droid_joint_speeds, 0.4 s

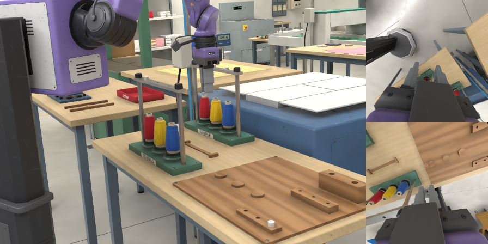R joints 161 10 -7 128 -4 -39 48, 393 -303 272, -1 -1 -100, -58 -82 1, 14. L joints 116 89 80 132 56 127 -76, 360 330 361, 0 0 -100, 97 26 0, 41. Torso joints 838. Base. Camera -784 -1088 534, 77 58 -25, 59 -81 -6

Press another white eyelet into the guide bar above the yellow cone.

[-0.09, -0.26, 0.56, -0.37, 0.26, -0.37, 0.46, 1.00, 0.00, 0.00, 0.00, 0.00, 0.00, 0.00, 0.00, 0.56, 0.000, 0.000, 0.000, 0.000]
